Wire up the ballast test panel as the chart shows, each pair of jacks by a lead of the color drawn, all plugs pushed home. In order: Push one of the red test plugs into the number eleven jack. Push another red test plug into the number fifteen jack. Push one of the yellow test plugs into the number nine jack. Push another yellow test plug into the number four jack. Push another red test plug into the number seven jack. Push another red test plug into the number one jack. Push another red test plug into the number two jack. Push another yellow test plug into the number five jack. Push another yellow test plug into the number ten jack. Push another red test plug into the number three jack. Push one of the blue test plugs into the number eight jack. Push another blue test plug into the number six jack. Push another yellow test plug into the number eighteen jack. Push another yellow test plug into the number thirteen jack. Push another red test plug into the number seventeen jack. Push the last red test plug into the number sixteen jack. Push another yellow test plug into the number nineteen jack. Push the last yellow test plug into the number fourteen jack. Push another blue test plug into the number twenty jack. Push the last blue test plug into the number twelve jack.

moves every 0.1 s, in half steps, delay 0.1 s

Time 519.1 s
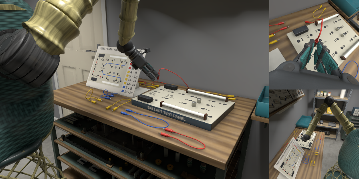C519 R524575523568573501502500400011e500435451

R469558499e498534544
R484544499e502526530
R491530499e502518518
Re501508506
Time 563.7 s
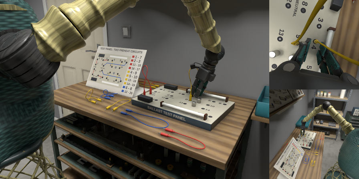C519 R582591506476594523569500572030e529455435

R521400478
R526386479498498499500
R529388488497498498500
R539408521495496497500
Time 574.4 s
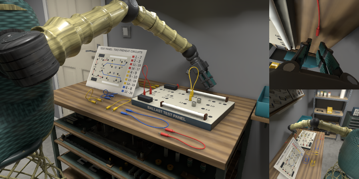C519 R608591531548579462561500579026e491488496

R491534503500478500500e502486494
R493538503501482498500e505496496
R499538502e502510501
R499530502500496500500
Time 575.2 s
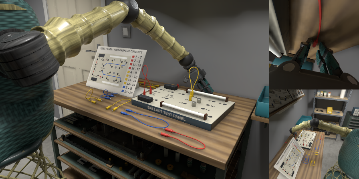C519 R607602532554579470548500588026e491489496

R500504500
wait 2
R500500500
R500498500500500500490
R500498500500500500474
hold
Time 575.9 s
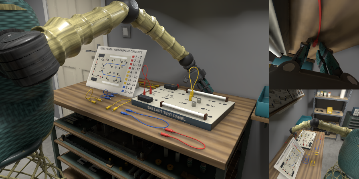C519 R607602532554579470548500588024e491489496

hold
R498496499
R498482499
R498464499502500501500
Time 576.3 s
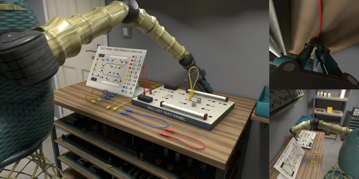C519 R607602532554579470548500588011e491489496

R493436496506502509500
R486414488510504518500
R479396481516506527500
R473390480520508535500
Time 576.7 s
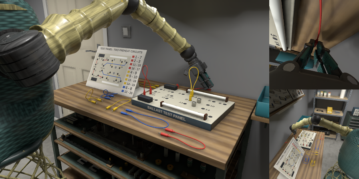C519 R605589531549583473549499587011e491477491

R469386477521508540500
R463392476523508541500e554400385
R447406468526508541500e544406383
R430420461526508541500e531412384
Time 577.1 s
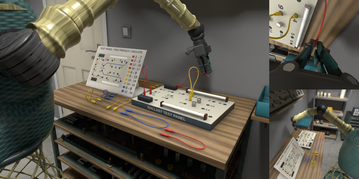C519 R598566527524596485554500584011e500453471

R410442455526508541500e525418382
R399464453527508539500e524430379
R392488460527508539500e529448383
R388506474527508539500
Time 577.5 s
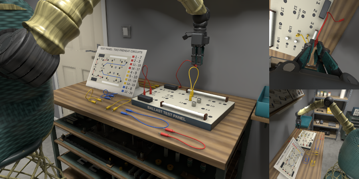C519 R580553518497600504559499581011e504435446

R387526500527508539500
R390538526530508539500
R393526542530508539500
R396510549531508537500
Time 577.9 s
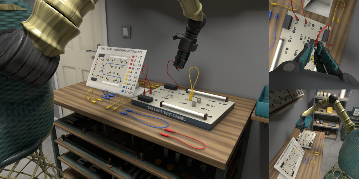C519 R556557517471592525564499577011e513432427

R405526545528508533500
R419558540526508529500
R452590526520504520500
R483604511510502511500e568590495
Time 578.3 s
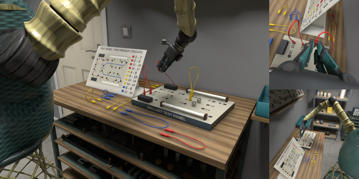C519 R536564527453576544568500573011e526442418

R493592503504502505500e549574506
R494574501
R494550501
R497532501
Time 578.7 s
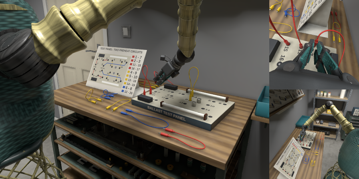C519 R533584528449572548569500572011e537457419

R500516500
hold
hold
hold
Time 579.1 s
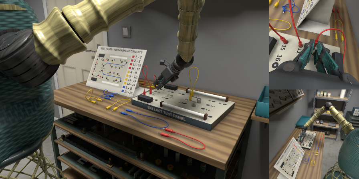C519 R533588529450572548569500572011e538460420

hold
hold
hold
hold
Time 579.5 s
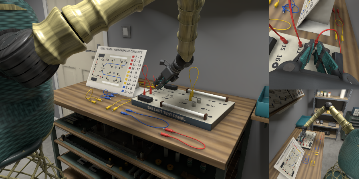C519 R533588529450572548569500572011e538460420

hold
hold
R499506502
R499510502
R499512502
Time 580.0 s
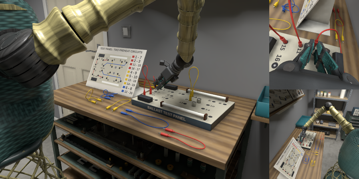C519 R533589529450572548569500572011e538461420

R499510502
R498508499
R498508499
R500508500
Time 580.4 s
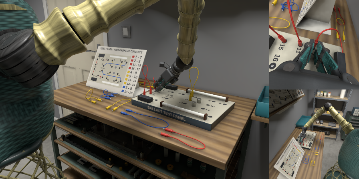C519 R533591529450572548569500572011e539462421

R499508502
R499506502
R498506499
hold
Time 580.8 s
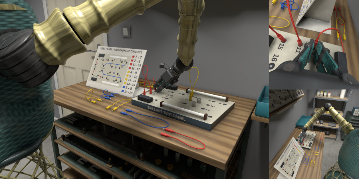C519 R533592529450572548569500572011e539464421

R498502499492500490500
R501500498480500480500
R502496497474500474500
R502498497473500472500
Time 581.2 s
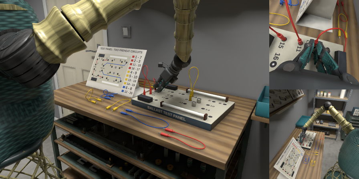C519 R533592528456580542569500572011e535458426

R503498495474500474500
R502496497474500474500
R500496500482500481500
hold
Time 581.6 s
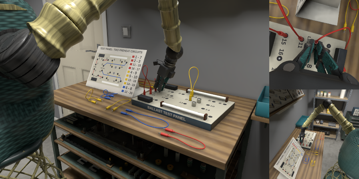C519 R534591528473592527569500572011e516445444

hold
hold
R501504498
R497508501
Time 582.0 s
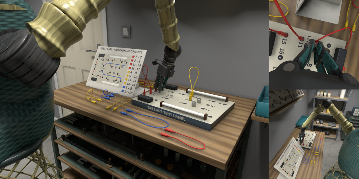C519 R534591528474593526569500572011e512443448

R497514501
R498520499
R498524499
R497528501
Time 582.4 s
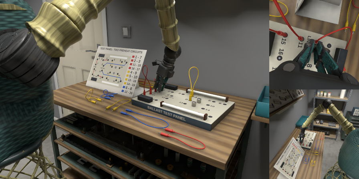C519 R534592528474593526569499572011e513444447

R497520501
hold
hold
R497508501
R497500501497500498515
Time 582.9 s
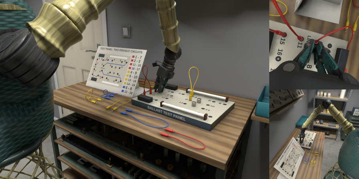C519 R534593528473593527569499572011e514445447

R497498501
hold
hold
R501496498
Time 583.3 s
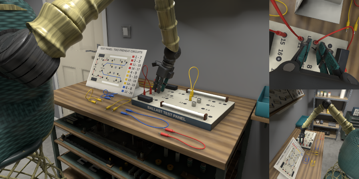C519 R533593528474593526569500572026e513444448

R506480494
R509458489
R517424482
R524398478498498499500
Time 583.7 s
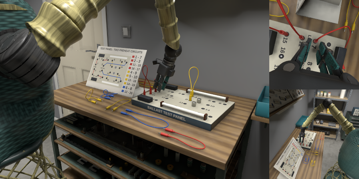C519 R535589527474593525569500572026e511441446

R534386481491498492500e442436479
R545390494482496483500
R563422527477494477500
R581462558473494472500
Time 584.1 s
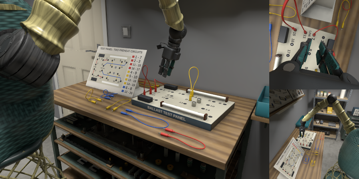C519 R542566523480596520568499573026e499428442

R585504578472494470500
R579532583473492468500
R566554577474492466500
R553570566474494466500
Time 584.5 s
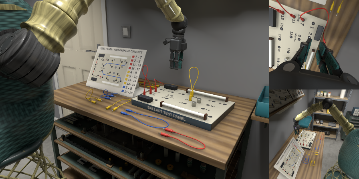C519 R560564537500600500565501576026e488439467

R531578544478494471500e471590588
R511574524484494477500e485562552
R502556508490496482500e501536524
R499536502495498489500e507520507
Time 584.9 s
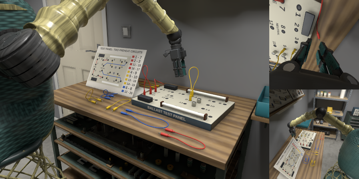C519 R568579547519597484561501579026e483458486

R497520501e506510502
R499508502499500497500e502502501
Re500498500
hold
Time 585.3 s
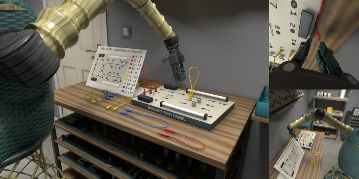C519 R568584547524595481561500579026e484460487

hold
hold
hold
R503500502497488498500
R507504504494474494500
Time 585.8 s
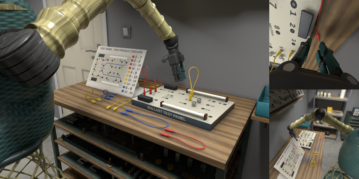C519 R568584547525595481561500579026e484460487

R510510507495462489500
R512512508494454487500
R512514508494450487500
R509518508495452485500
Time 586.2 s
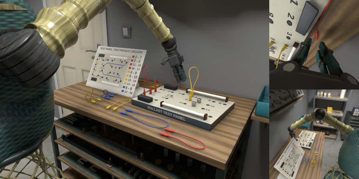C519 R570586549535592486538500593026e482460488

R508532505499462487500
R505544503498474492500
R503550502499486494500
R500548500
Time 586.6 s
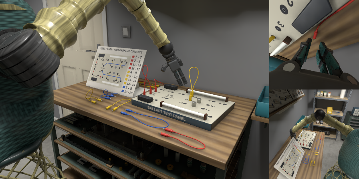C519 R572592550546589495510500600026e480462490

R498540499
R498530499
R500520500
R500512500
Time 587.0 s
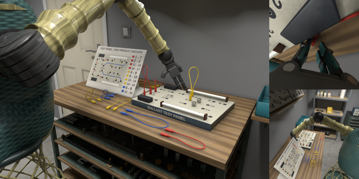C519 R572601550547588496508500600026e480468493

R500504500
hold
hold
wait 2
R500500500500502500500e512498493
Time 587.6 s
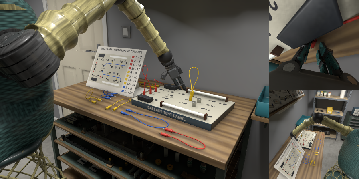C519 R572603550547588496508500600026e480469494

R500498500500506500490e515498491
R502498501500504500474e509498494
Re503500499
hold
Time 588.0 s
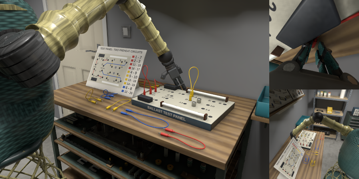C519 R572603550547588495510500599012e482468492

R498496499
R498482499
R500464500501502503500
R501438498501508513500
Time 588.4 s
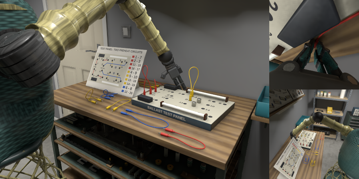C519 R572601550547588495510500599011e482467492

R504420498503514524500
R505408496508522539500
R498406492510530550500
R480412487515532553500
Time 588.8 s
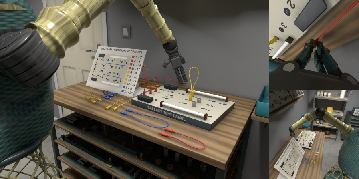C519 R572585550532595494520500598011e492457480

R455424485519532555500
R429442480524532554500
R412466478525532553500e566468393
R403492477528532552500
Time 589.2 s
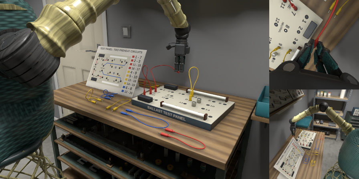C519 R566570547498600502541499591011e507449460

R403514480532532550500
R418546482531530544500
R442572486527524535500
R469580492518514524500
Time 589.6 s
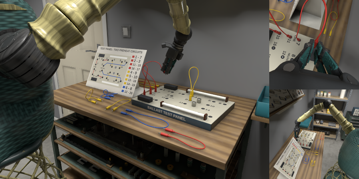C519 R546570543467591527562499579011e522448438

R488570497508506510500
R496550499
R494530501
R497514501
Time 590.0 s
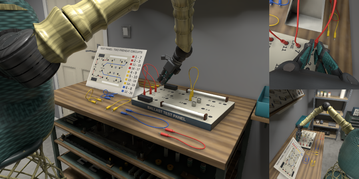C519 R540586541458582539569500573011e532459434

hold
hold
hold
R498498499
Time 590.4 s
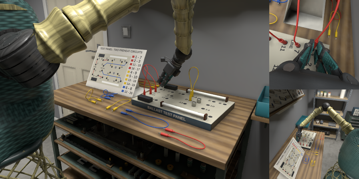C519 R540588541459582539569500573011e533460434

hold
hold
hold
R499502502
R499506502
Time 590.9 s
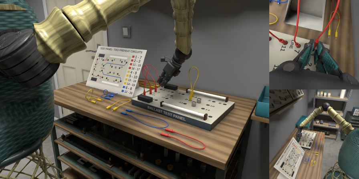C519 R540588541459582539569500573011e533460434

R500510500501500503500
R500512500
R500510500
R500508500
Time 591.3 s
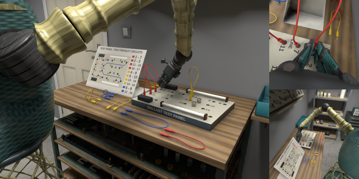C519 R540591541457581540569501573011e534462434

R500506500
R500504500
R500502500
hold
